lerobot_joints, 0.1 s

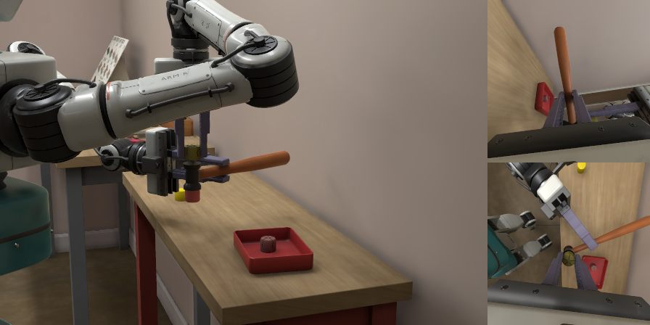R joints 109 50 -81 115 -68 106 -160, 372 -207 173, -1 0 -100, 75 -66 -1, 29. L joints 98 10 -127 97 -86 -36 -90, 440 -217 125, 12 -99 0, 0 0 100, 21. Torso joints 325. Base. Camera -563 -1092 442, 76 62 -22, 63 -77 0
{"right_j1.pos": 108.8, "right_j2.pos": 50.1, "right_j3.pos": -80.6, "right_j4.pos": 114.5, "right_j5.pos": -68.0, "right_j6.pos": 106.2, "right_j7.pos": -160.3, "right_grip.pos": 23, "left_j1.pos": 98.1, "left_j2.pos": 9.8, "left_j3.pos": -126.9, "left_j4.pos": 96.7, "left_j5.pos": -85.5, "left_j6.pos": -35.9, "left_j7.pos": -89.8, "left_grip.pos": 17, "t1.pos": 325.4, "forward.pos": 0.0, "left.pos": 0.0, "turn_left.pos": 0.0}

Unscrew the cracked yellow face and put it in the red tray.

{"right_j1.pos": 108.3, "right_j2.pos": 50.0, "right_j3.pos": -79.8, "right_j4.pos": 115.0, "right_j5.pos": -68.4, "right_j6.pos": 106.5, "right_j7.pos": -164.4, "right_grip.pos": 0, "left_j1.pos": 98.1, "left_j2.pos": 9.8, "left_j3.pos": -126.9, "left_j4.pos": 96.7, "left_j5.pos": -85.5, "left_j6.pos": -36.0, "left_j7.pos": -89.9, "left_grip.pos": 0, "t1.pos": 325.4, "forward.pos": 0.0, "left.pos": 0.0, "turn_left.pos": 0.0}
